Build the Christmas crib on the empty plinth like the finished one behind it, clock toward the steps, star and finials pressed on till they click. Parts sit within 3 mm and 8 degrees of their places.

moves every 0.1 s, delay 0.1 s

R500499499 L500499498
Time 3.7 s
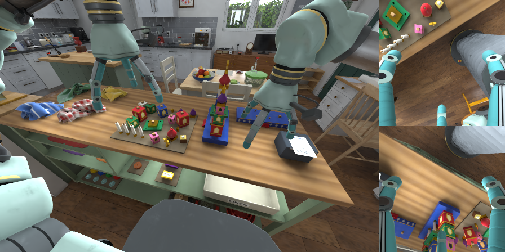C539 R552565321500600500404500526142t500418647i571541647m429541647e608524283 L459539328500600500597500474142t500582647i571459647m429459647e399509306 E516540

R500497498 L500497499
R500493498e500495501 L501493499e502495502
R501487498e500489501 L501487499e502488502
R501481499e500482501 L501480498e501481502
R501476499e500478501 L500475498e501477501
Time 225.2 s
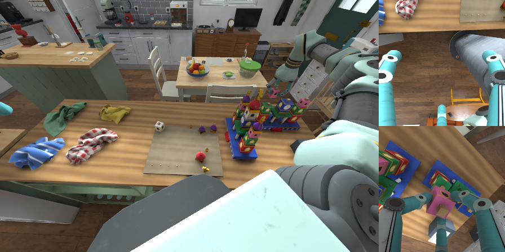C549 R617604400507599512599492507038t500472646i524512649m476513649e610544321 L403536278500600500590500545142t500582647i571459647m429459647e371506221 E474549

R508526501
R504519500501503500500
R501510499
R499503498500500500500
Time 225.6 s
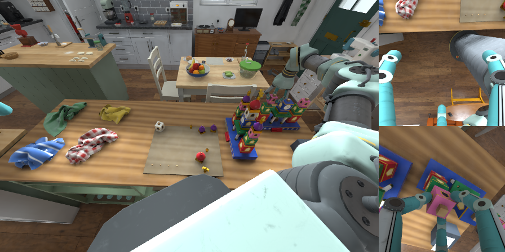C549 R620615401508599512600492499038t500472646i524512649m476513649e608548323 L403536278500600500590500545142t500582647i571459647m429459647e371506221 E474549

R499499498
hold
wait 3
R499497497
hold
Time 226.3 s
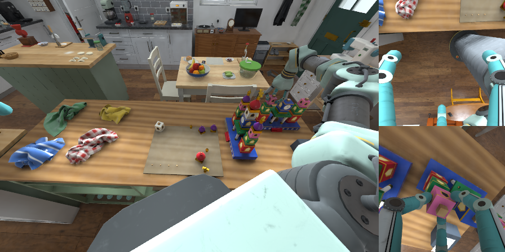C549 R620616401508599511600492499038t500472646i524512649m476513649e608549324 L403536278500600500590500545142t500582647i571459647m429459647e371506221 E474549

hold
hold
R497498497499501498500
R496499497499501496500
R496501497
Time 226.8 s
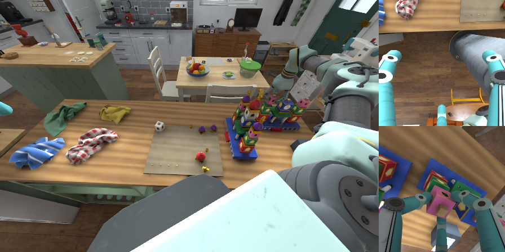C549 R620615401509599511600491499038t500472646i524512649m476513649e608549324 L403536278500600500590500545142t500582647i571459647m429459647e371506221 E474549

R499504497
R500506498
R500507498
R499506498
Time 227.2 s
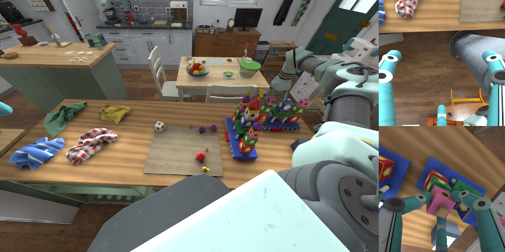C549 R620617400512599510599488498038t500472646i524512649m476513649e608549324 L403536278500600500590500545142t500582647i571459647m429459647e371506221 E474549

R499504498
hold
hold
hold
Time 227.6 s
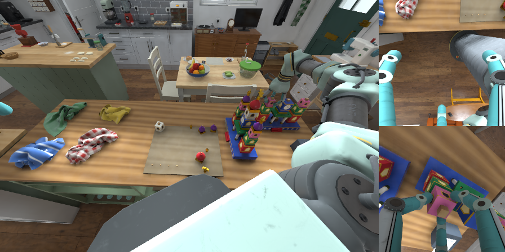C549 R620619400512599510599488498037t500473645i524512649m476512649e608550324 L403536278500600500590500545142t500582647i571459647m429459647e371506221 E474549

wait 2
Rt500499501i491497497m509497497
Ri497499499m503499499
Rt500499500i501500500m499500500
Rt500499499i502502500m498502500
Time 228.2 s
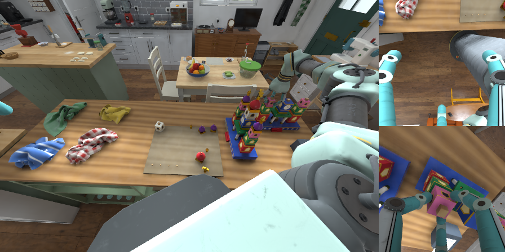C549 R620619400512599510599488498038t500472646i524511649m476512649e608550324 L403536278500600500590500545142t500582647i571459647m429459647e371506221 E474549

Rt500498499i502502500m497502500
Rt500496500i503503500m496503500
Rt500492501i508506499m492506499
R499498498t500495501i506505498m495505498
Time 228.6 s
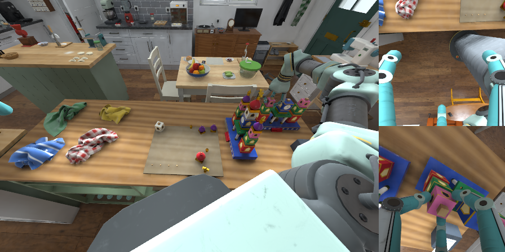C549 R620620400512599510599488498044t500470646i527513649m473514649e608550324 L403536278500600500590500545142t500582647i571459647m429459647e371506221 E474549

R499498498500500499500i503503498m497503498
Rm500501499e495496504
R499496498i499500499
R498485498
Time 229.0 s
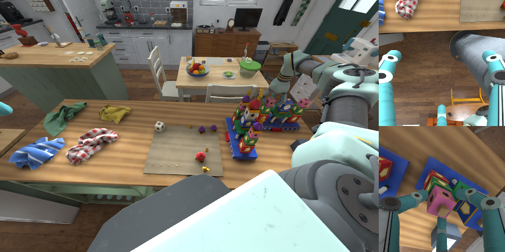C549 R620620400513599510599487498055t500465646i531518647m469518647e608550324 L403536278500600500590500545142t500582647i571459647m429459647e371506221 E474549

R495472497
R489457495500501500500
R483447494500502500500
R476442492500502499500
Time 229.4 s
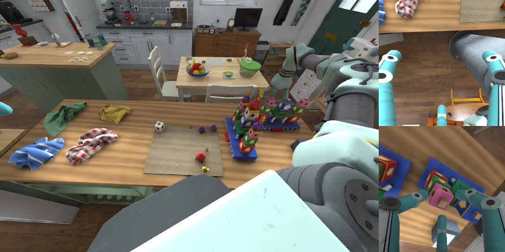C549 R619614400513599510599487498055t500465646i531517646m469518647e608546323 L403536278500600500590500545142t500582647i571459647m429459647e371506221 E474549

R471441491500503499500
R467442491500503499500
R464444491500503499500
R461448490500503498500
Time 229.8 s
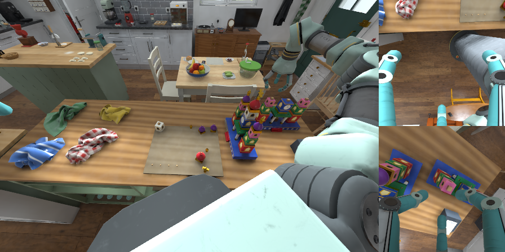C549 R608590398514598510599487495055t500465646i531517646m469518647e609538321 L403536278500600500590500545142t500582647i571459647m429459647e371506221 E474549

R457451488
R452457487500503499500
R448463486500503499500
R443472485500503499500
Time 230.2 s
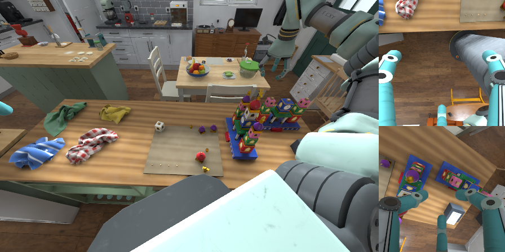C549 R593572394516598510598485491055t500465646i531517646m469518647e605529322 L403536278500600500590500545142t500582647i571459647m429459647e371506221 E474549

R440482485500503499500
R438495484499503499500
R439507484499503499500
R443520485500503499500
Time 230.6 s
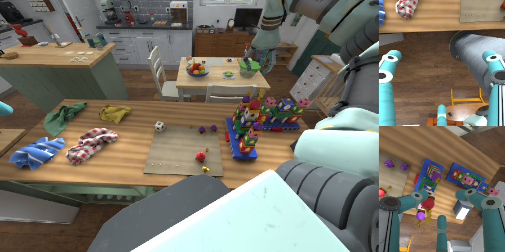C549 R571565389518598510598483487055t500465646i531517646m469518647e599522325 L403536278500600500590500545142t500582647i571459647m429459647e372506222 E474549

R449532487
R457543489500502500500
R464550490500503500500
R471555491500503499500
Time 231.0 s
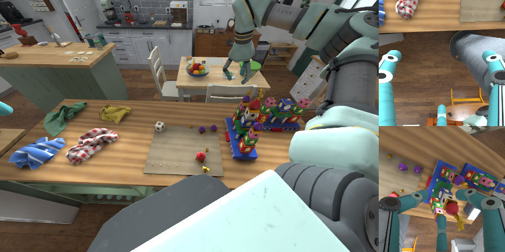C549 R554574384520598509597482485055t500465646i531517646m469518647e592526331 L403536278500600500590500545142t500582647i571459647m429459647e372506221 E474549

R476558493500503499500
R481560494500503499500
R484561495500503500500
R488561496501503500500
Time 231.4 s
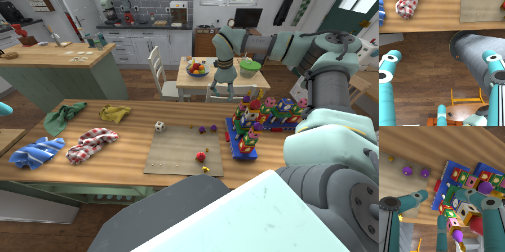C549 R542598382522597508596479480055t500465646i531517646m469518647e587536337 L403536278500600500590500545142t500582647i571459647m429459647e372506221 E474549

R491562497501503500500
R494560497501502499500
R496558497500502499500
R498551498500503499500
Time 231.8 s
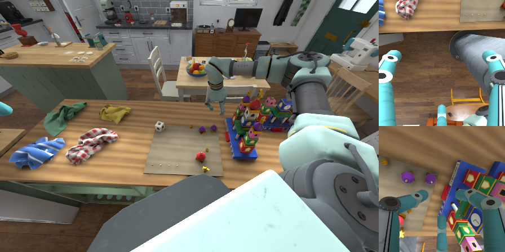C549 R538622381524597507595479477055t500465646i531517646m469518647e583548340 L403536278500600500590500545142t500582647i571459647m429459647e372506221 E474549

R499544499
R500534499
R501525498
R501513498
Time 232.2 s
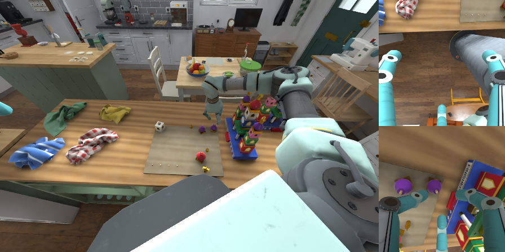C549 R537638380525597506594477474055t500465646i531517646m469518647e580558342 L403536278500600500590500545142t500582647i571459647m429459647e372506221 E474549

R500505499
hold
hold
hold
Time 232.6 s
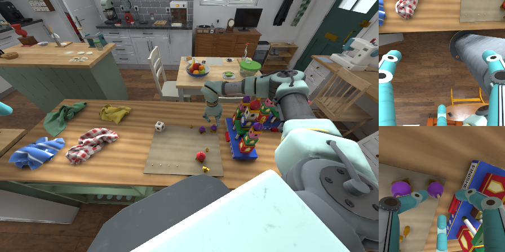C549 R538643380525597507594478474055t500465646i531517646m469518647e579560342 L403536278500600500590500545142t500582647i571459647m429459647e372506221 E474549

hold
hold
R501498499
hold
R501499499
R501499499
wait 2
R500511499
R500523498
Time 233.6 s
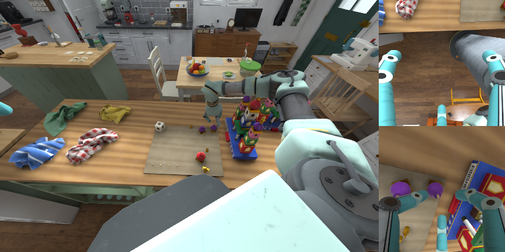C549 R538643381525597507594478474055t500465646i531517646m469518647e579560342 L403536278500600500590500545142t500582647i571459647m429459647e372506221 E474549

R500531498500501499500
R500529499
R500524499
R500518498501500500500
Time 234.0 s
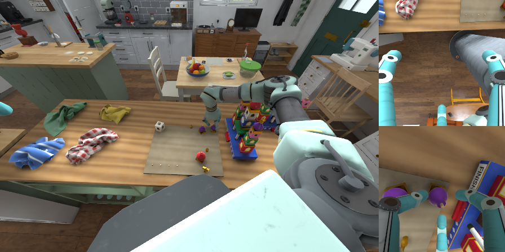C549 R538653381525597506594477474055t500465646i531517646m469518647e577566342 L403536278500600500590500545142t500582647i571459647m429459647e372506221 E474549

R500510498
hold
hold
hold
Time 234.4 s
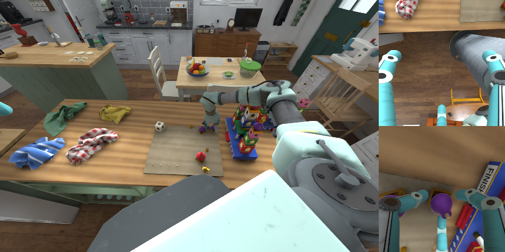C549 R538659380526596507594477473055t500465646i531517646m469518647e576569342 L403536278500600500590500545142t500582647i571459647m429459647e372506221 E474549

Rt500504500i497498500m504498500
Rt500505500i496498500m505497500
hold
Rt500505500i496498500m505497500
Rt500505500i496498500m505497500
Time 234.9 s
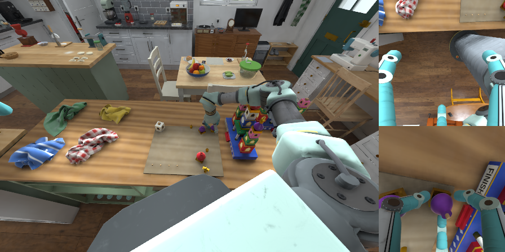C549 R538659380525596507594477473046t500469646i528516646m473516647e575569342 L403536278500600500590500545142t500582647i571459647m429459647e372506221 E474549

Ri496498500m505497500
Rt500505500i496498500m505497500
Rt500500501i496498500m501499500
Rt500503499i495497499m506497498
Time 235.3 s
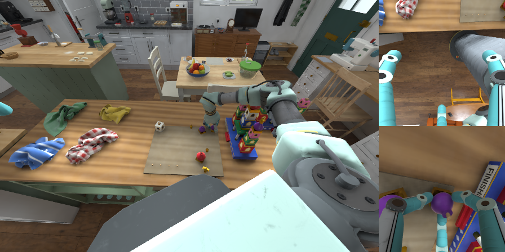C549 R538659380525596507594477473037t500474647i524514647m477513647e575569342 L403536278500600500590500545142t500582647i571459647m429459647e372506221 E474549

Rt500510496i488493495m513492494
Rt500515493i483490491m519489490
Rt500511495i486492493m515491493
hold
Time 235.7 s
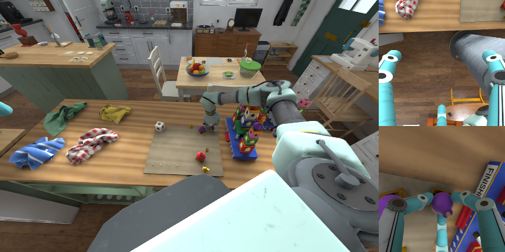C549 R538659380525596507594477473034t500475646i523513646m479513646e576569342 L403536278500600500590500545142t500582647i571459647m429459647e372506221 E474549

hold
R501483499m513492494
R501466499
R500449499
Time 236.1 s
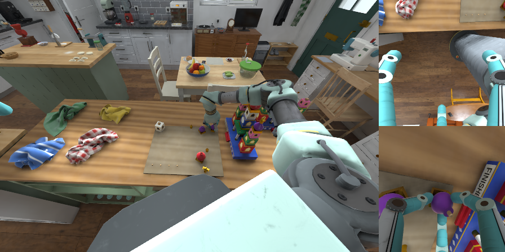C549 R538656380526596507594477473034t500475646i522513646m479513646e576568342 L403536278500600500590500545142t500582647i571459647m429459647e372506221 E474549

R500440498500499500500
R501435499
R502434499t500512495m514491493
R504434500500499500500t500513495i485491493m516489492
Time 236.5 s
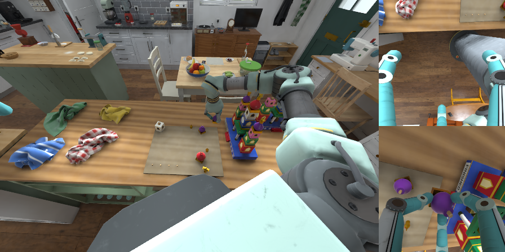C549 R538634381525597508594478474034t500475646i522513646m479513646e580557341 L403536278500600500590500545142t500582647i571459647m429459647e372506221 E474549

R507434500t500515494i483490492m518488491
R509435501
R512436501501500499500t500516493i483489491m519488490
R514436502501499499500
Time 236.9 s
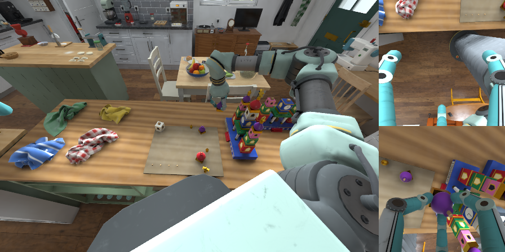C549 R540610381525597508594478475033t500475646i522513646m479512646e585543339 L403536278500600500590500545142t500582647i571459647m429459647e372506221 E474549

R517436502
R520437503
R524440504
R531444506500499500500
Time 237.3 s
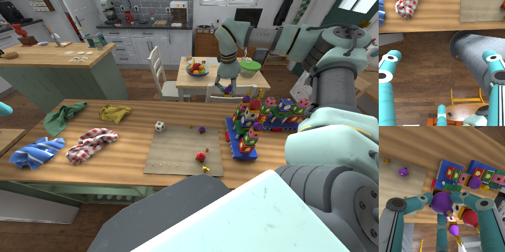C549 R547587383525596509594478476033t500475646i522512645m479512646e588531335 L403536278500600500590500545142t500582647i571459647m429459647e372506221 E474549

R538449508
R547458509
R553469511
R559482512501499499500
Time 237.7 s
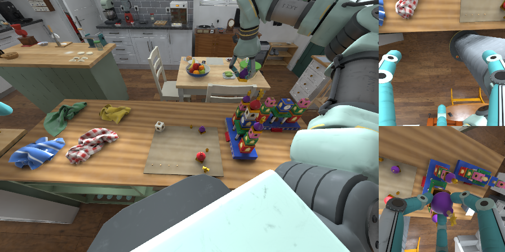C549 R562569386524596509595478477033t500475646i522512645m479512646e593522329 L403536278500600500590500545142t500582647i571459647m429459647e372506221 E474549

R561494513
R562506513m518487490
R560515513
R556525511500499499500
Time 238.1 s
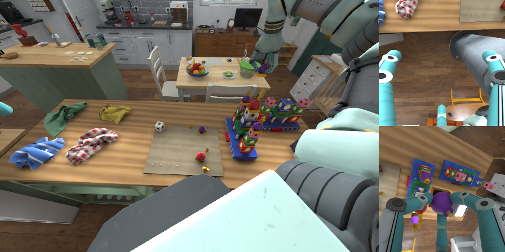C549 R584568392525596510595478477033t500475646i522512645m479512646e600523324 L403536278500600500590500545142t500582647i571459647m429459647e372506222 E474549

R552533510
R546540509501499499500
R541544508
R536546506501499500500
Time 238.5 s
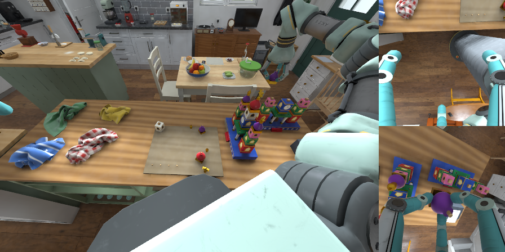C549 R603582397525596510595477478033t500475646i522512645m479512646e606531322 L403536278500600500590500545142t500582647i571459647m429459647e371506221 E474549

R533544505501499500500
R527539504
R521532503
R515525502
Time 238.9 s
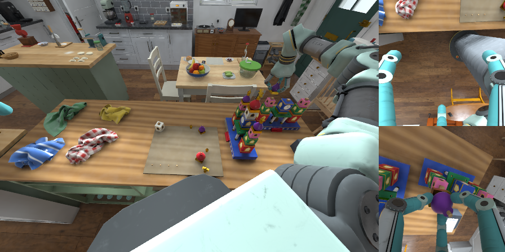C549 R615598399525596511595478479033t500475646i522512645m479512646e608540322 L403536278500600500590500545142t500582647i571459647m429459647e371506221 E474549

R509519500501499500500
R504510499
Ri484489492m517487490
hold
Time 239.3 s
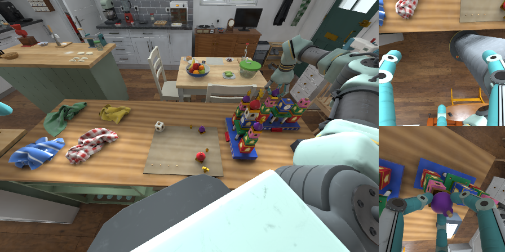C549 R619605400525596512595478480033t500475646i522512645m479512646e609543322 L403536278500600500590500545142t500582647i571459647m429459647e371506221 E474549

hold
hold
hold
R498497498
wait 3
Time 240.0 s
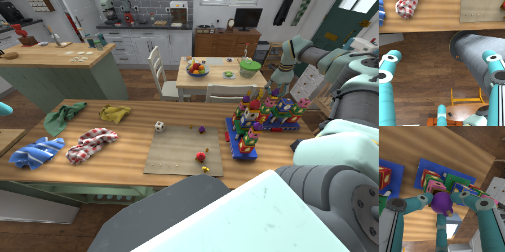C549 R618605400525596512595478480033t500475646i522512645m479511646e609543322 L403536278500600500590500545142t500582647i571459647m429459647e371506221 E474549

R500499497503501498500
R499500496506501497500
R499502496506501497500
R499503497
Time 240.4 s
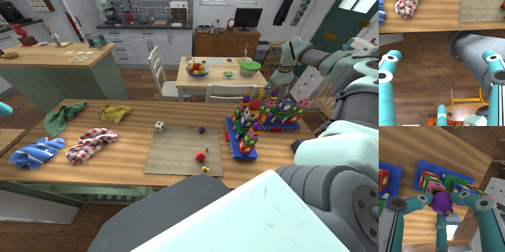C549 R618606400527595516595476478033t500475646i522512645m479511646e611544321 L403536278500600500590500545142t500582647i571459647m429459647e371506221 E474549

R500505498
R500507499
R499506499
R499504499
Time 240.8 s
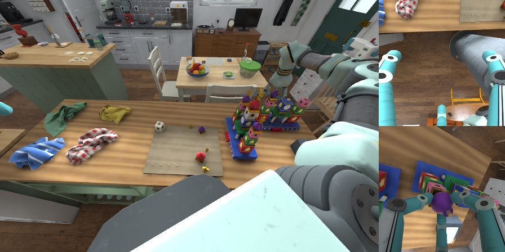C549 R619608400528594517594476477033t500475646i522512645m479511646e612545320 L403536278500600500590500545142t500582647i571459647m429459647e371506221 E474549

R499501498
hold
Rt500517493i484488492m517487491
hold
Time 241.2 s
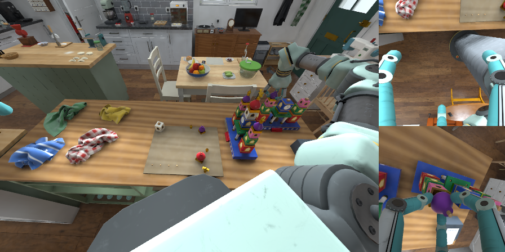C549 R618609400528594517594476477033t500475646i522512645m479511646e612546320 L403536278500600500590500545142t500582647i571459647m429459647e371506221 E474549

hold
Rt500513495i488491495m513490494
Rt500504498i496497498m504497498
Rt500499500i501500500m499500500
Rt500498500i502501500m498501500
Rt500497500i503501500m497501500
Rt500496500i503502500m497502500
Rt500495500i505503500m494504500
